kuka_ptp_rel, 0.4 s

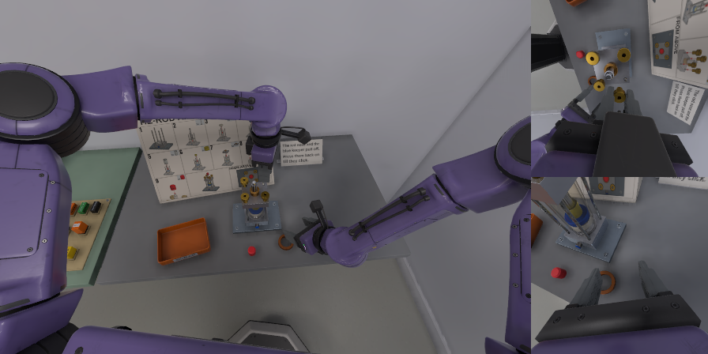R joints 119 15 24 128 -17 43 125, 434 -58 55, 52 45 -73, 66 -76 1, 65. L joints 120 17 58 90 -34 -84 167, 509 47 215, -1 0 -100, 100 -10 -1, 21. Torso joints 825. Base. Head 6 51. Camera 126 8 684, 62 6 -78, 10 -99 0

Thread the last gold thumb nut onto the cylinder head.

R: PTP_REL {A1 -0.02, A2 -0.11, A3 0.04, A4 -0.02, A5 0.09, A6 0.06, A7 -0.02}
L: PTP_REL {A1 2.69, A2 -3.43, A3 -7.06, A4 -0.66, A5 2.95, A6 6.92, A7 -0.67}
L: GRIP(0.0)
